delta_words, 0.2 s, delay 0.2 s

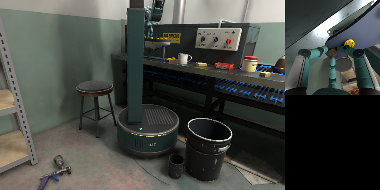R 54 28 1743, 0 100 0, -24 0 -97, 31, tips 0 -24 152, 21 12 152, -21 12 152. Base. Camera 910, 1 35 94, 100 -3 0

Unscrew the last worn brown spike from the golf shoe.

R down 1 near 1 tipaway 0 open 1t500499501i500500500m500501501 B500500500
